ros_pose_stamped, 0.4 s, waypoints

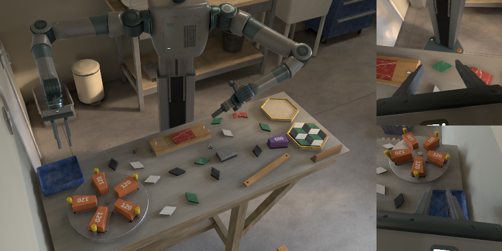R 579 -596 1063, 63 11 -77, 17 -99 0, 36. L 332 180 944, -48 -31 -82, -53 85 -1, 91. Base. Camera 1793 -266 2235, -72 13 -68, 17 99 1
right_pose: {position: {x: 0.5786, y: -0.5961, z: 1.0628}, orientation: {x: -0.936, y: -0.081, z: -0.341, w: 0.028}}
right_gripper: {position: 0.0358}
left_pose: {position: {x: 0.3316, y: 0.1801, z: 0.9444}, orientation: {x: 0.264, y: -0.916, z: 0.088, w: 0.288}}
left_gripper: {position: 0.0909}
base: {forward: 0.0000, left: 0.0000, turn_left: 0.000}

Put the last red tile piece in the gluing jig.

right_pose: {position: {x: 0.5785, y: -0.5962, z: 1.0628}, orientation: {x: -0.936, y: -0.081, z: -0.341, w: 0.028}}
left_pose: {position: {x: 0.2880, y: 0.3121, z: 0.9179}, orientation: {x: -0.020, y: -0.954, z: -0.006, w: 0.300}}
